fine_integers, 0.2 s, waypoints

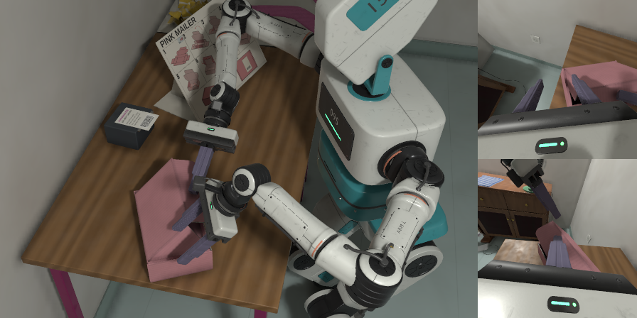R 506 16 195, 50 76 -42, 84 -55 1, 0. L 568 168 191, 58 -16 -80, -7 -99 15, 75. Base. Camera 657 975 1247, -19 -69 -70, -96 27 0
50560,1598,19451,-20136,-11013,-12920,0,56802,16819,19100,28374,-330,9094,7458,0,0,0

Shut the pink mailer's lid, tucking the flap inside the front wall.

50584,1644,19434,-20136,-11012,-12901,0,60673,12989,18112,27300,-1422,7757,8892,-54,5,-4
